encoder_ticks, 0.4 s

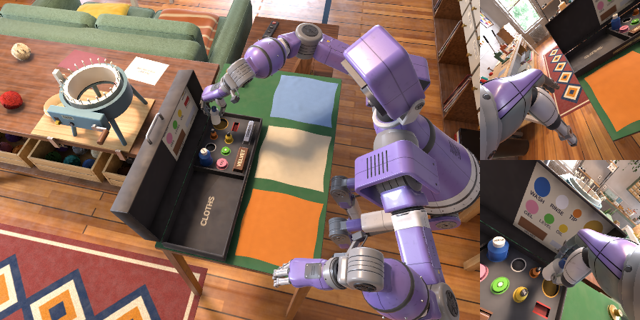R joints 136 24 -90 79 -114 76 -120, 678 -68 145, 0 0 -100, 100 -6 0, 27, tips 15 26 124, 23 68 125, 6 67 125, -10 43 56. L joints -15 67 96 118 93 -97 4, 325 482 208, 0 0 -100, -100 0 0, 96, tips 15 12 123, 21 -106 124, 4 -106 125, -13 -107 122. Torso joints 270. Base. Camera 401 717 1096, 13 -53 -84, -98 -18 -4
3592,2323,1025,2942,755,2917,686,27,15,26,124,23,68,125,6,67,125,-10,43,56,1874,2806,3145,3387,3107,940,2099,96,15,12,123,21,-106,124,4,-106,125,-13,-107,122,270,0,0,2048

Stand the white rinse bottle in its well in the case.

3572,2184,1017,2817,736,2904,708,12,16,42,120,22,61,123,6,60,123,-10,42,56,1874,2806,3145,3387,3107,940,2099,96,15,12,123,21,-106,124,4,-106,125,-13,-107,122,270,0,0,2048
